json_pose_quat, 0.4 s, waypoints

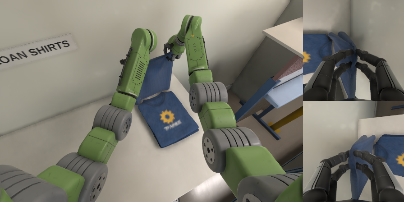R 789 -102 336, 43 22 -87, -78 -40 -48, 2, tips 18 -11 145, 18 7 143, -18 9 144, -18 -10 145. L 694 82 337, 43 22 -88, 78 40 48, 0, tips 19 10 145, 18 -6 144, -18 -8 144, -18 9 145. Base. Head 0 56. Camera 108 0 872, 56 0 -83, 0 -100 0
{"right": {"position": [0.789, -0.102, 0.336], "rotation": [0.214, -0.828, 0.503, -0.130], "gripper": 0.002, "thumb": [0.018, -0.011, 0.145], "index": [0.018, 0.007, 0.143], "middle": [-0.018, 0.009, 0.144], "ring": [-0.018, -0.010, 0.145]}, "left": {"position": [0.694, 0.082, 0.337], "rotation": [0.131, 0.503, 0.827, 0.212], "gripper": 0.000, "thumb": [0.019, 0.010, 0.145], "index": [0.018, -0.006, 0.144], "middle": [-0.018, -0.008, 0.144], "ring": [-0.018, 0.009, 0.145]}, "base": [0.000, 0.000, 0.000], "head": [0.001, 0.970]}

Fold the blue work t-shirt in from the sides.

{"right": {"position": [0.755, -0.119, 0.328], "rotation": [0.197, -0.832, 0.505, -0.117], "gripper": 0.000, "thumb": [0.019, 0.011, 0.134], "index": [0.018, -0.020, 0.126], "middle": [-0.018, -0.021, 0.126], "ring": [-0.018, 0.022, 0.125]}, "left": {"position": [0.660, 0.065, 0.328], "rotation": [0.121, 0.505, 0.831, 0.197], "thumb": [0.019, -0.012, 0.133], "index": [0.018, 0.022, 0.126], "middle": [-0.018, 0.022, 0.125], "ring": [-0.018, -0.021, 0.126]}, "head": [-0.001, 0.970]}
